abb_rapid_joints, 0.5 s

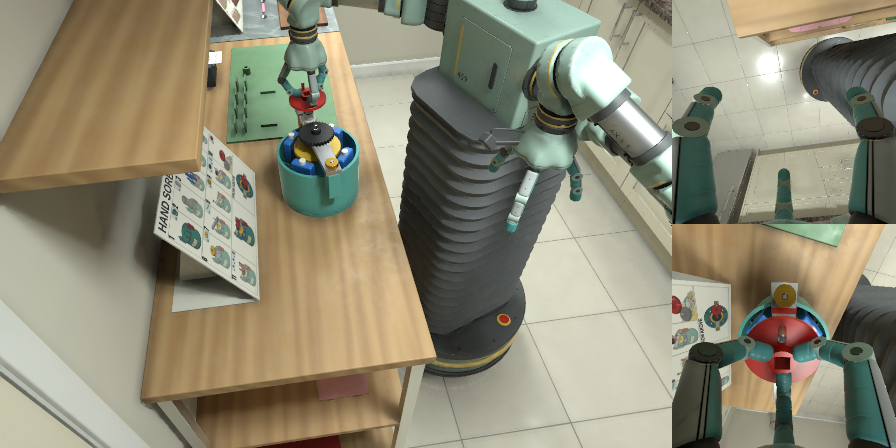R joints 94 43 -72 114 -131 136 60, 437 -196 1121, 1 0 -100, -79 61 -1, 24, tips 0 -21 132, 16 9 132, -17 10 132. L joints 101 73 -58 133 -128 162 -93, 276 345 1189, 0 0 -100, 1 -100 0, 142, tips 0 82 147, 71 -41 147, -71 -41 147. Torso joints 417. Base. Camera 823 716 1780, -29 -59 -75, -88 47 -3
T_ROB_R: MoveAbsJ [93.9,42.5,-72.3,114.2,-130.6,135.9,60.4], vmax, fine, tool0;
T_ROB_R: g_MoveTo 24.0;
T_ROB_R: Set_thumb [0.0,-21.3,131.8];
T_ROB_R: Set_index [16.4,8.9,131.6];
T_ROB_R: Set_middle [-17.4,9.8,132.3];
T_ROB_L: MoveAbsJ [101.1,73.4,-57.5,132.7,-127.6,161.8,-92.8], vmax, fine, tool0;
T_ROB_L: g_MoveTo 142.1;
T_ROB_L: Set_thumb [0.0,82.1,146.8];
T_ROB_L: Set_index [71.1,-41.2,146.5];
T_ROB_L: Set_middle [-71.3,-41.1,146.7];
Set_torso [417.0];
Set_base [0.0,0.0,0.0];

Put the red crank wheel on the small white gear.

T_ROB_R: MoveAbsJ [92.4,43.2,-72.6,115.1,-131.3,134.7,60.8], vmax, fine, tool0;
T_ROB_R: g_MoveTo 9.0;
T_ROB_R: Set_thumb [0.0,-5.2,120.7];
T_ROB_R: Set_index [-5.2,-3.9,113.0];
T_ROB_R: Set_middle [6.1,-4.2,111.8];
T_ROB_L: MoveAbsJ [101.2,73.4,-57.6,132.8,-127.7,161.9,-92.8], vmax, fine, tool0;
T_ROB_L: Set_thumb [0.0,82.2,147.0];
T_ROB_L: Set_index [71.1,-41.1,146.6];
T_ROB_L: Set_middle [-71.2,-41.0,146.8];
Set_base [-0.1,-0.2,0.0];
